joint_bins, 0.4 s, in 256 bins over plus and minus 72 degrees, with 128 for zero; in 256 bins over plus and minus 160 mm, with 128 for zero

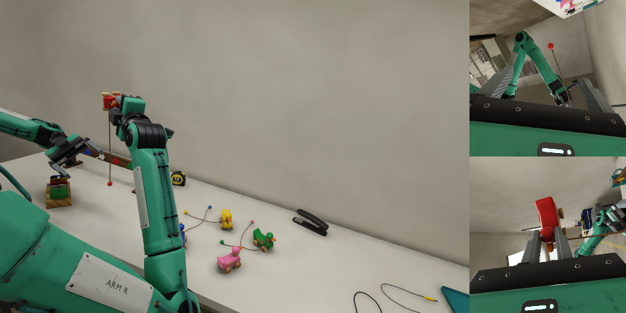R joints 31 32 -16 131 70 -41 -90, 538 -95 1284, 52 84 14, 0 16 -99, 23. L joints 81 45 -104 99 -2 46 42, 535 42 1067, -21 -97 -13, 83 -25 50, 110. Torso joints 705. Camera -38 -616 1451, 90 25 -35, 33 -93 17

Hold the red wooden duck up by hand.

129 126 127 130 125 128 132 0 127 126 128 128 128 126 128 255 128
